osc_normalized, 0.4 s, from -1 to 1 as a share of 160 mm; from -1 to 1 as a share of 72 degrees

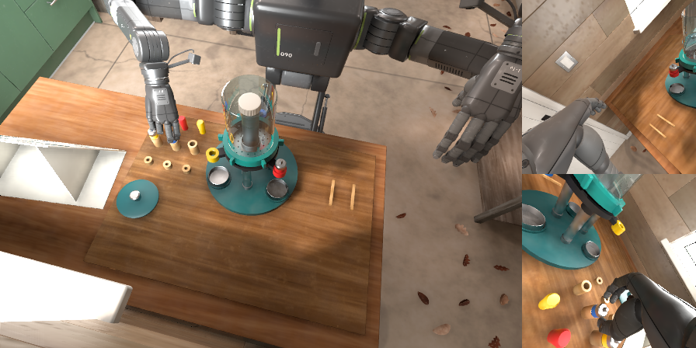R 421 -316 95, 10 -17 -98, 86 51 0, 34, tips 15 23 124, 24 71 125, 6 71 125, -10 40 66, -22 39 60. L 450 308 331, 0 0 -100, -96 29 0, 96, tips 15 22 118, 21 -116 118, 4 -116 119, -12 -117 115, -28 -113 96. Base. Camera 828 25 755, -44 -8 -89, -21 98 1

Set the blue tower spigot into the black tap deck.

[0.008, -0.019, -0.101, 0.000, 0.000, 0.000, 0.55, 0.001, 0.029, 0.000, 0.000, -0.024, 0.000, 0.000, -0.042, 0.000, 0.000, 0.000, 0.000, 0.000, 0.000, 0.000, 0.000, 0.000, 0.000, 0.000, 0.000, 0.000, -1.00, 0.000, 0.000, 0.000, 0.000, 0.000, 0.000, 0.000, 0.000, 0.000, 0.000, 0.000, 0.000, 0.000, 0.000, 0.000, 0.000, 0.000, 0.000]
